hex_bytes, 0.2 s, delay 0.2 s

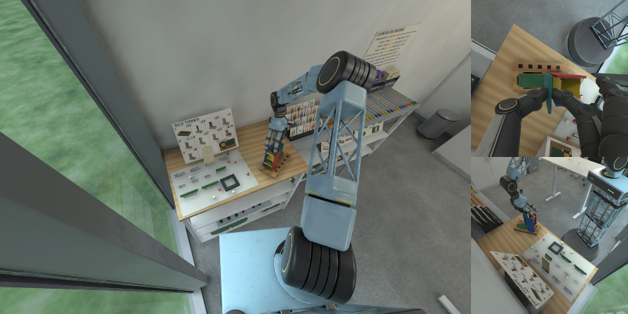R 271 852 768, 12 96 -25, -63 -12 -77, 0, tips 0 -12 175, 30 95 176, 0 10 177, -30 94 176. Camera 1087, 0 80 60, 100 0 0

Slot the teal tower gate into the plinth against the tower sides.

7FD83481C800800800FFF800800800800800800800800800800800800
